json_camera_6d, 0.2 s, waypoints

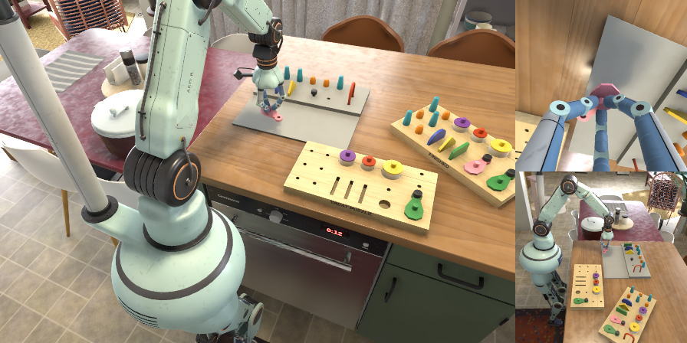R 37 -210 1125, 6 68 73, 59 -62 52, 10, tips 0 -13 146, 11 6 146, -11 7 146. Base. Camera 1690, -6 -68 -73
{"arm": {"position": [0.037, -0.210, 1.125], "rotation": [-0.808, -0.394, 0.437, 0.585, -0.619, 0.524], "gripper": 0.010, "thumb": [0.000, -0.013, 0.146], "index": [0.011, 0.006, 0.146], "middle": [-0.011, 0.007, 0.146]}, "base": [0.000, 0.000, 0.000]}

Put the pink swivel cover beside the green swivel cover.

{"arm": {"position": [0.059, -0.195, 1.101], "rotation": [-0.890, -0.290, 0.351, 0.451, -0.672, 0.588], "gripper": 0.000, "thumb": [0.000, -0.007, 0.144], "index": [0.005, 0.003, 0.143], "middle": [-0.004, 0.002, 0.142]}, "base": [0.000, 0.000, 0.000]}
